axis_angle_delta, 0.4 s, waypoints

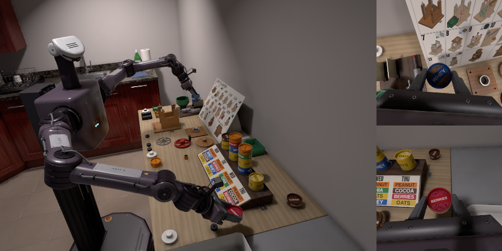R 715 -415 92, 71 29 -64, 38 -93 0, 54. L 588 538 176, 50 0 -86, -1 -100 0, 55. Base. Camera 627 -1014 735, -6 89 -45, 100 3 -7

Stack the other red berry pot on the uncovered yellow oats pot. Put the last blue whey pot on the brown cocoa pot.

right position: 7.0 10.9 6.0; rotation: -0.06 -0.01 -1.00 4.7; gripper: 5.0
left position: 0.0 0.1 0.0; rotation: -0.61 -0.78 0.14 0.1; gripper: 5.0
base: 0.0 0.0 0.0
